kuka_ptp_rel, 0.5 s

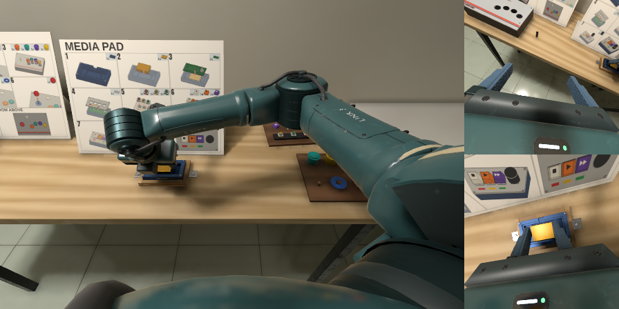R joints 79 19 -90 96 -128 94 106, 519 -67 42, 42 -21 -88, -48 -87 -3, 43. L joints -4 56 36 132 -109 84 7, 415 377 208, 74 -19 -64, -25 -97 -1, 110. Torso joints 324. Base. Head -29 45. Camera 101 -39 455, 62 -34 -71, -48 -88 0

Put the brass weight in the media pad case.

R: PTP_REL {A1 -1.42, A2 1.54, A3 1.12, A4 0.25, A5 0.80, A6 -2.55, A7 -0.08}
R: GRIP(32.4)
L: PTP_REL {A1 0.01, A2 0.01, A3 -0.06, A4 -0.06, A5 -0.01, A6 -0.04, A7 -0.02}
